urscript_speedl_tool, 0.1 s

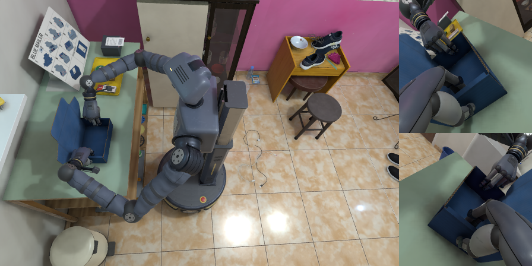R -459 1136 653, 0 100 -10, 12 -9 -99, 4, tips 16 35 124, 23 55 124, 6 54 123, -10 44 56, -22 41 50. L -457 1135 437, -5 99 14, 0 14 -99, 5, tips 17 -35 123, 23 -55 124, 6 -55 123, -10 -44 56, -22 -42 51. Base. Camera 1184, 7 88 47, 100 -8 0

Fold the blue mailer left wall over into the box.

speedl(in_tool([0.000, 0.000, 0.000, 0.00, 0.00, 0.00]), a=5) # right
rq_move(255) # right
set_thumb([0.000, 0.000, 0.000]) # right
set_index([0.000, 0.000, 0.000]) # right
set_middle([0.000, 0.000, 0.000]) # right
set_ring([0.000, 0.000, 0.000]) # right
set_little([0.000, 0.000, 0.000]) # right
speedl(in_tool([0.000, 0.000, 0.000, -0.31, 0.02, -0.08]), a=5) # left
rq_move(254) # left
set_thumb([0.000, 0.000, 0.000]) # left
set_index([0.000, 0.000, 0.000]) # left
set_middle([0.000, 0.000, 0.000]) # left
set_ring([0.000, 0.000, 0.000]) # left
set_little([0.000, 0.000, 0.000]) # left
set_base([0.000, 0.000, 0.00])
